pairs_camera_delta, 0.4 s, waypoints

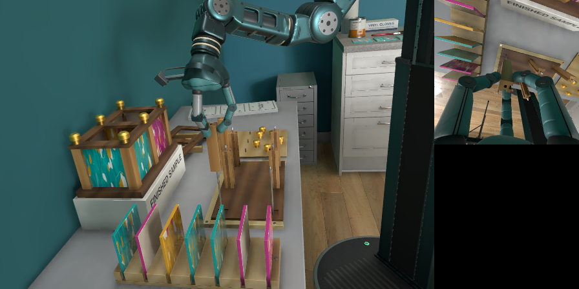R -13 -38 792, 10 91 40, 43 -40 81, 24, tips 0 -20 152, 18 11 152, -17 10 153. Base. Camera 525, -11 -91 -40

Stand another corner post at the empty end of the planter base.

position x=+8 y=+62 z=+28 grip=-15 thumb thumb_x=+0 thumb_y=+5 thumb_z=-2 index index_x=-10 index_y=-7 index_z=-5 middle middle_x=+7 middle_y=-2 middle_z=-2 | base forward=+0 left=+0 turn_left=+0.0
